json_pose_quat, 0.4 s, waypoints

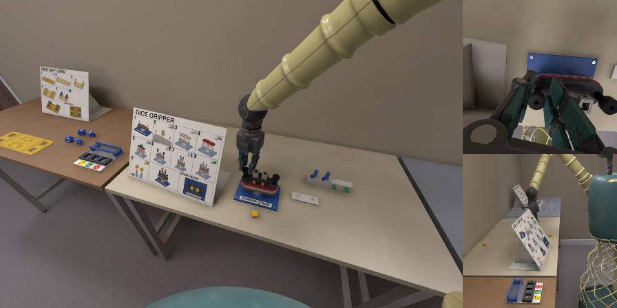R 630 -11 130, 0 0 -100, -42 -91 0, 24. Base. Camera 134 8 605, 76 7 -65, 9 -100 0
{"arm": {"position": [0.630, -0.011, 0.130], "rotation": [0.001, -0.977, 0.215, 0.002], "gripper": 0.024}, "base": [0.000, 0.000, 0.000]}

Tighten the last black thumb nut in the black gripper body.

{"arm": {"position": [0.630, -0.011, 0.131], "rotation": [0.000, -0.976, 0.219, 0.001], "gripper": 0.034}}
